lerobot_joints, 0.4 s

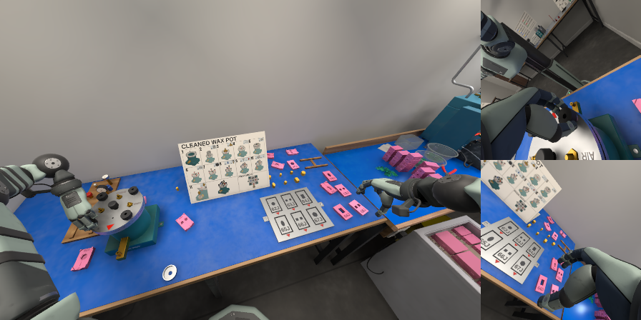R joints 171 77 27 120 66 -3 -61, 444 -364 1077, 0 -1 -100, 98 17 0, 65, tips 13 1 105, 20 78 106, 6 78 106, -8 34 56. L joints 130 47 -30 61 -71 -96 -115, 346 511 1003, 0 0 -100, 69 72 0, 22, tips 16 -23 104, 19 -59 106, 3 -56 105, -8 -36 47. Torso joints 761. Base. Camera 138 5 1501, 74 6 -67, 8 -100 0
{"right_j1.pos": 171.1, "right_j2.pos": 77.0, "right_j3.pos": 27.1, "right_j4.pos": 119.7, "right_j5.pos": 65.6, "right_j6.pos": -2.8, "right_j7.pos": -61.2, "right_grip.pos": 80, "right_thumb_x.pos": 12.6, "right_thumb_y.pos": 0.8, "right_thumb_z.pos": 104.5, "right_index_x.pos": 20.0, "right_index_y.pos": 77.9, "right_index_z.pos": 105.7, "right_middle_x.pos": 5.5, "right_middle_y.pos": 77.8, "right_middle_z.pos": 105.5, "right_ring_x.pos": -8.1, "right_ring_y.pos": 33.9, "right_ring_z.pos": 55.6, "left_j1.pos": 129.8, "left_j2.pos": 47.1, "left_j3.pos": -30.2, "left_j4.pos": 60.7, "left_j5.pos": -70.6, "left_j6.pos": -95.5, "left_j7.pos": -115.3, "left_grip.pos": 28, "left_thumb_x.pos": 16.2, "left_thumb_y.pos": -22.6, "left_thumb_z.pos": 104.0, "left_index_x.pos": 19.4, "left_index_y.pos": -58.8, "left_index_z.pos": 105.6, "left_middle_x.pos": 3.3, "left_middle_y.pos": -56.2, "left_middle_z.pos": 105.0, "left_ring_x.pos": -8.5, "left_ring_y.pos": -36.1, "left_ring_z.pos": 47.1, "t1.pos": 761.5, "forward.pos": 0.0, "left.pos": 0.0, "turn_left.pos": 0.0}

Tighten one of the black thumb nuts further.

{"right_j1.pos": 170.8, "right_j2.pos": 76.9, "right_j3.pos": 27.1, "right_j4.pos": 119.5, "right_j5.pos": 65.3, "right_j6.pos": -2.8, "right_j7.pos": -61.3, "right_grip.pos": 80, "right_thumb_x.pos": 12.7, "right_thumb_y.pos": 0.6, "right_thumb_z.pos": 104.5, "right_index_x.pos": 20.0, "right_index_y.pos": 78.1, "right_index_z.pos": 105.7, "right_middle_x.pos": 5.5, "right_middle_y.pos": 78.0, "right_middle_z.pos": 105.5, "right_ring_x.pos": -7.9, "right_ring_y.pos": 33.7, "right_ring_z.pos": 55.0, "left_j1.pos": 128.9, "left_j2.pos": 46.4, "left_j3.pos": -29.8, "left_j4.pos": 60.2, "left_j5.pos": -71.0, "left_j6.pos": -96.4, "left_j7.pos": -116.9, "left_grip.pos": 8, "left_thumb_x.pos": 6.1, "left_thumb_y.pos": -47.4, "left_thumb_z.pos": 94.0, "left_index_x.pos": 17.8, "left_index_y.pos": -42.5, "left_index_z.pos": 100.6, "left_middle_x.pos": 5.2, "left_middle_y.pos": -44.2, "left_middle_z.pos": 100.1, "left_ring_x.pos": -8.5, "left_ring_y.pos": -36.1, "left_ring_z.pos": 47.1, "t1.pos": 761.4, "forward.pos": 0.0, "left.pos": 0.0, "turn_left.pos": 0.1}
